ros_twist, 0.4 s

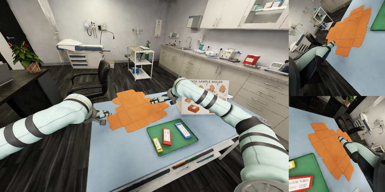R 521 -325 193, -8 -3 -100, 92 39 -9, 25, tips 49 87 62, 22 120 81, 3 129 86. L 506 21 193, -8 4 -100, -92 38 9, 25, tips 46 -87 63, 22 -120 81, 3 -129 86. Base. Head -23 26. Camera 158 -37 586, 75 -35 -56, -38 -92 6

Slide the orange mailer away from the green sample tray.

right_twist: {linear: {x: 0.046, y: -0.099, z: -0.132}, angular: {x: -0.04, y: 0.07, z: 0.13}}
right_gripper: {position: 0.025}
right_thumb: {thumb_x: -0.003, thumb_y: 0.001, thumb_z: -0.001}
right_index: {index_x: 0.000, index_y: 0.000, index_z: 0.000}
right_middle: {middle_x: 0.000, middle_y: 0.000, middle_z: 0.000}
left_twist: {linear: {x: 0.031, y: -0.176, z: -0.131}, angular: {x: 0.02, y: 0.06, z: -0.13}}
left_gripper: {position: 0.025}
left_thumb: {thumb_x: 0.000, thumb_y: 0.000, thumb_z: 0.000}
left_index: {index_x: 0.000, index_y: 0.000, index_z: 0.000}
left_middle: {middle_x: 0.000, middle_y: 0.000, middle_z: 0.000}
cmd_vel: {linear: {x: 0.000, y: 0.000}, angular: {z: 0.000}}
head: {pan: 0.00, tilt: 0.00}
